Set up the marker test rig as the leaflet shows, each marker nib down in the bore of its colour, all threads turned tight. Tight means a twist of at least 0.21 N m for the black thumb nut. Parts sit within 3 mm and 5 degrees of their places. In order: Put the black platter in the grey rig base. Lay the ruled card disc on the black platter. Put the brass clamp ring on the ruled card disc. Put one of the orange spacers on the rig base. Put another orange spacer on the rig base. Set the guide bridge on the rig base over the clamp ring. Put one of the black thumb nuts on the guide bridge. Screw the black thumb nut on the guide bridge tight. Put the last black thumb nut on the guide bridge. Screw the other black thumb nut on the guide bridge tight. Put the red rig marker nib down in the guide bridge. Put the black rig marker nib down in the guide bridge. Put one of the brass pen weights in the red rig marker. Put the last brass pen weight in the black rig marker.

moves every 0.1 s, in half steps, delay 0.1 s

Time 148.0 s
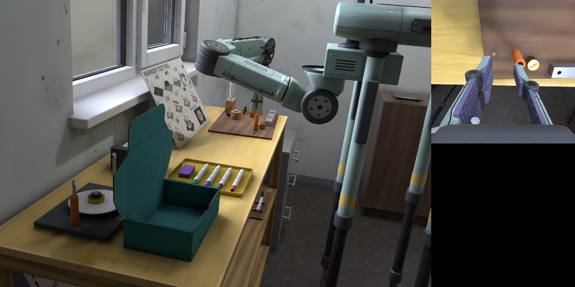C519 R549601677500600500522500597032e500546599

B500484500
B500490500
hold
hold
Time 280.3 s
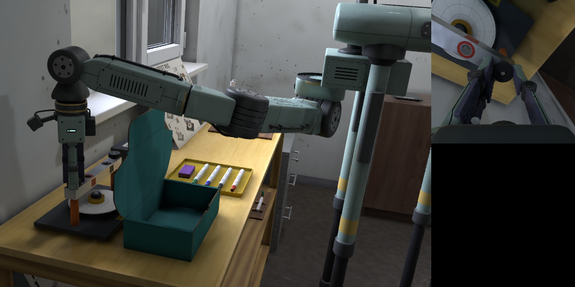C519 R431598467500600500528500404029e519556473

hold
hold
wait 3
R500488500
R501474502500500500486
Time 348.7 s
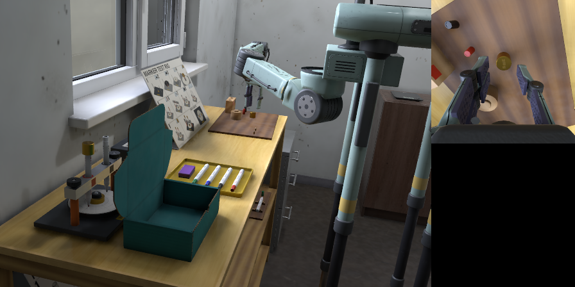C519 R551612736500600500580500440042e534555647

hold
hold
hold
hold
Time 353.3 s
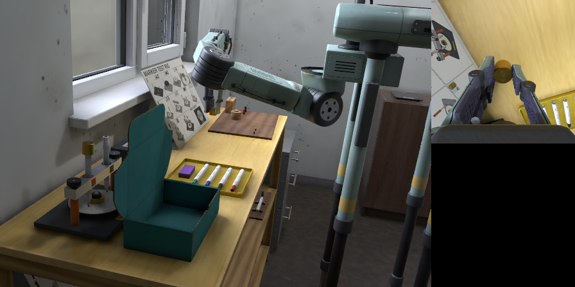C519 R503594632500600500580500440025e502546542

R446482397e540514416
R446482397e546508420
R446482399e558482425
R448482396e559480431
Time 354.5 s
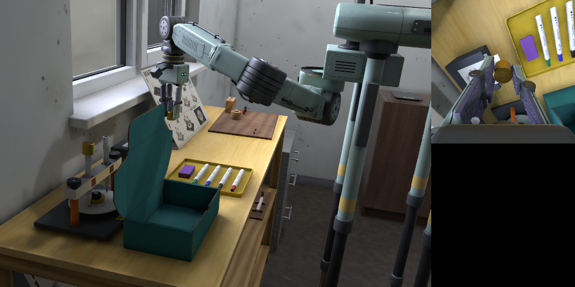C519 R471584568501600501580500440025e531545504

R446482397e522488490
R449482400e522472496
R449480400499498502500e513476501
R449478400e499490504
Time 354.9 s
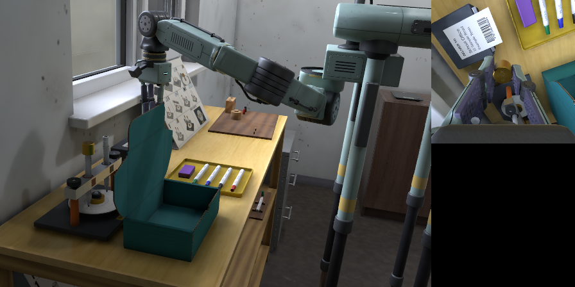C519 R461580546501600501580500440025e535543502

R446480399e490496509
R446484397e481498514
R449486402e474500518
R453488409e471502521
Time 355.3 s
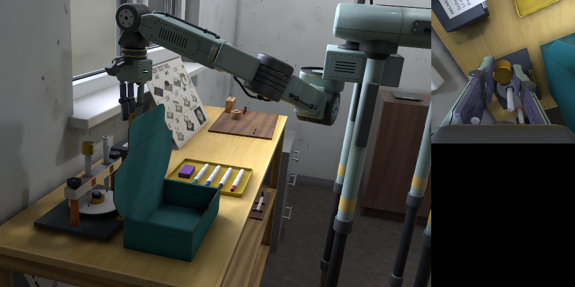C519 R450576525500600501580500440025e534542503

R459492422e472496525
R470500446
R481504468
R490504488
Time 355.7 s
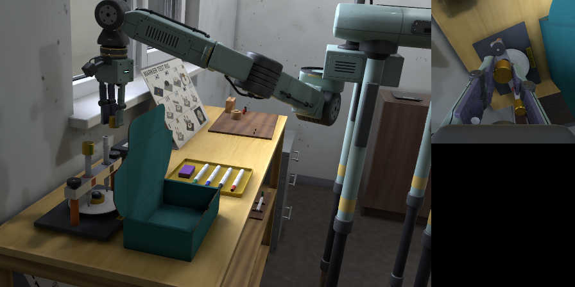C519 R443575509500600501580500441025e528542508

hold
R498500501
hold
hold
R498502499
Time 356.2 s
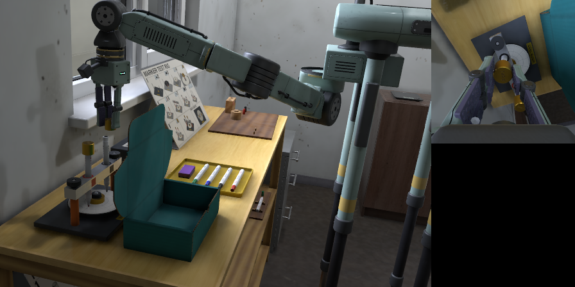C519 R441575507500600500580500440025e527542508

R496502493
R493504491
R493504491
R493504491
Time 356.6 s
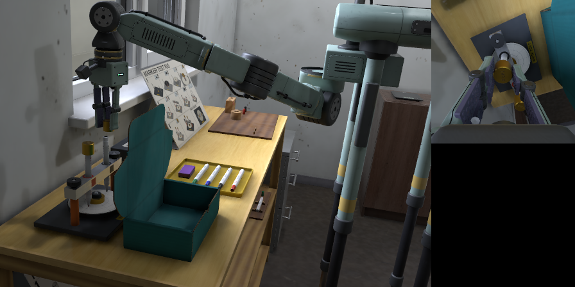C519 R440576506500600500580500440025e527543509

R495506491
R496508493
R496508495
R497508497
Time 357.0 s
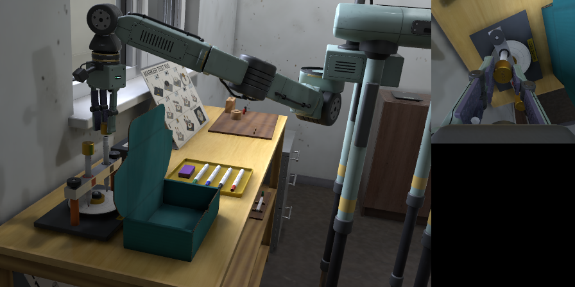C519 R439577504500600500580500440025e525543509

R499510498
R500512500
R500512500
R502510499
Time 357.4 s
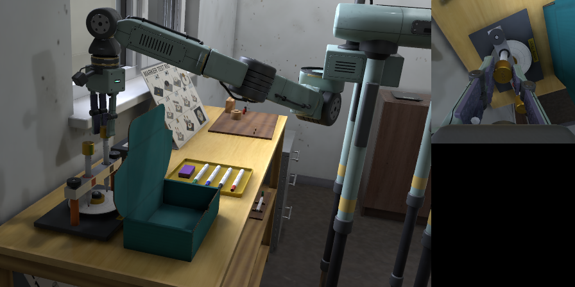C519 R439580504500600500580500440025e526545509

R503510497
R505510496
R503508497
R502506499500500500513
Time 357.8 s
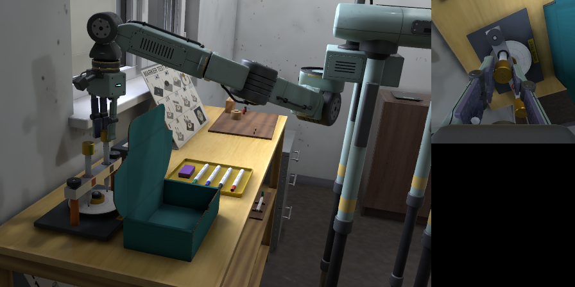C519 R440582503500600500580500440025e526546507

hold
hold
R500500500
hold
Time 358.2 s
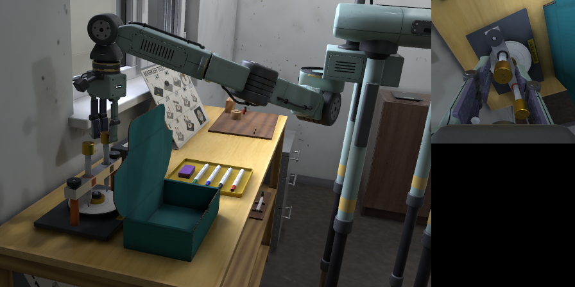C519 R440582503500600500580500440038e527546507

hold
R500490500
R500478500500500500540
R500466500500500500540
R502460499500500500540
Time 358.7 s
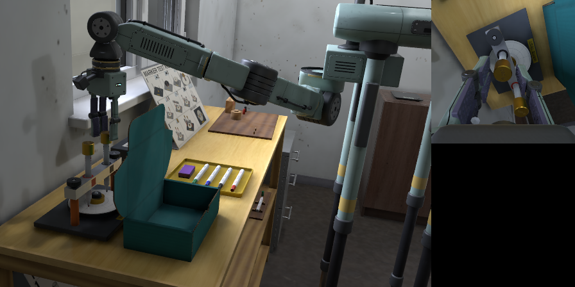C519 R440581503500600500580500441040e526546508

R510454497e503470510
R519448495
R525444493
R525448493
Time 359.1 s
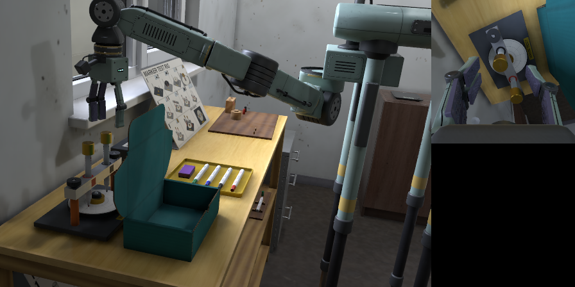C519 R442571503500600500580500441072e527540510

R517462495
R512476497
hold
R502498499
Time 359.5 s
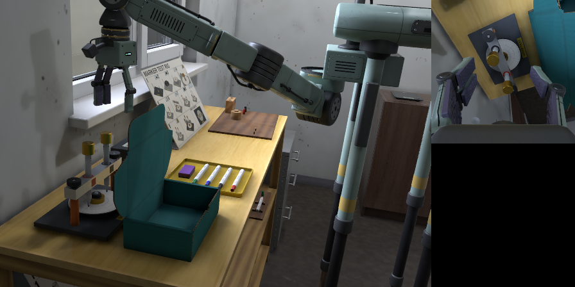C519 R446563502499600500580500440080e529537510

hold
hold
hold
hold
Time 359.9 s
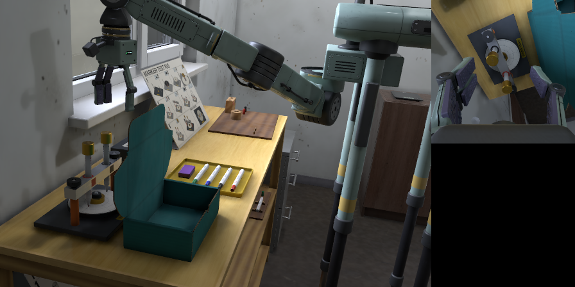C519 R446563502500600500580500440080e529536510

hold
hold
hold
hold
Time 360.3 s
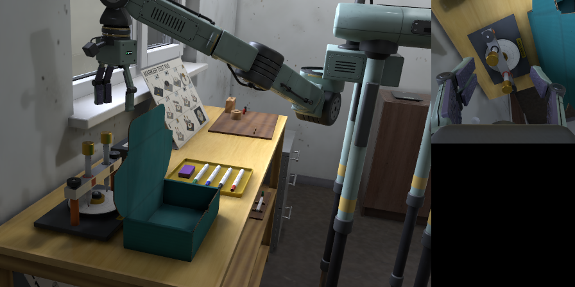C519 R446563502500600500580500441080e529536510

done
